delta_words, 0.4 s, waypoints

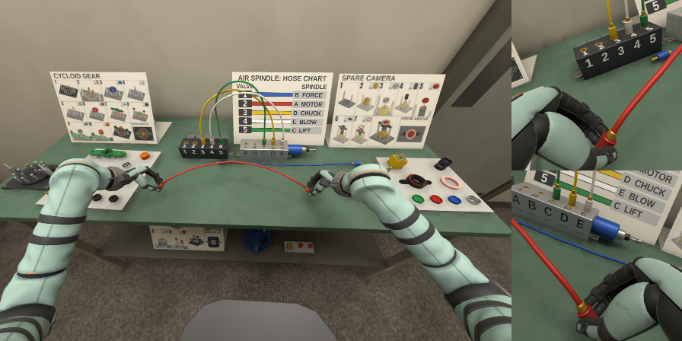R 175 455 329, -44 90 2, 18 6 98, 11, tips 12 26 105, 18 49 105, 3 49 105. L -327 454 346, 44 90 -1, 10 -6 -99, 11, tips 13 -27 104, 17 -50 105, 4 -50 105. Base. Camera 515, 0 74 67, 100 1 0

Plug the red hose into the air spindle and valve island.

R left 50 up 30 away 60 tipaway 6 cw 9 tipleft 12 close 11t502520493i499487495m500493497 L up 30 away 60 tipaway 5 ccw 9 tipright 12 close 11t501485495i500510496m500506497 B500501499
